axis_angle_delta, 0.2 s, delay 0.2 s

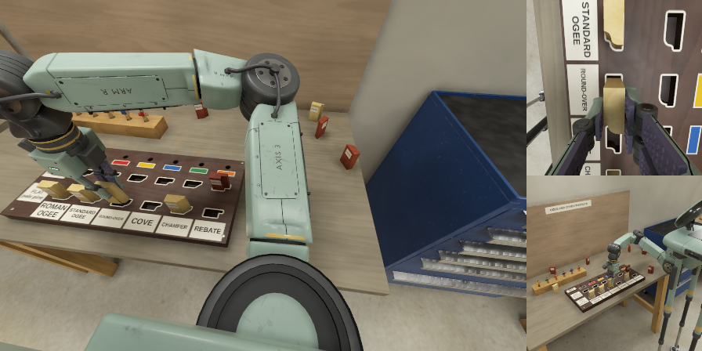R 435 411 95, 0 9 -100, 100 2 0, 18. Base. Head 9 52. Camera 231 11 471, 61 9 -78, 15 -99 0

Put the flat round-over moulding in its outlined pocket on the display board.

position: 0.0 -0.1 -0.8; rotation: 0.99 0.16 0.00 1.5; gripper: 0.0
